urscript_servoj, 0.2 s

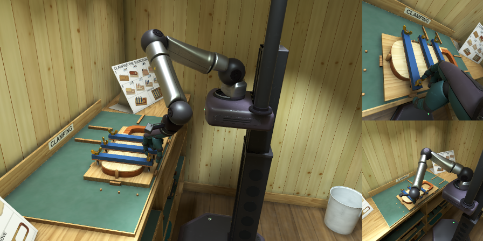R joints -20 71 65 107 -92 96 161, 326 325 107, 2 1 -100, 78 -62 1, 31, tips 15 16 124, 15 81 126, 7 43 74, -10 41 66, -21 40 59. Torso joints 833. Base. Camera 116 1186 647, 12 -91 -41, -99 -15 5
servoj([-0.3446, 1.2342, 1.1305, 1.8762, -1.5981, 1.6748, 2.8182])
rq_move(172)
set_thumb([0.015, 0.016, 0.124])
set_index([0.015, 0.081, 0.126])
set_middle([0.007, 0.043, 0.074])
set_ring([-0.010, 0.041, 0.066])
set_little([-0.021, 0.040, 0.059])
set_torso([0.833])
set_base([0.000, 0.000, 0.0000])

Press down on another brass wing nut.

servoj([-0.3500, 1.2359, 1.1350, 1.8778, -1.5780, 1.6829, 2.8324])
rq_move(214)
set_index([0.014, 0.060, 0.122])
set_middle([0.007, 0.044, 0.073])
set_ring([-0.010, 0.040, 0.066])
set_little([-0.022, 0.040, 0.059])
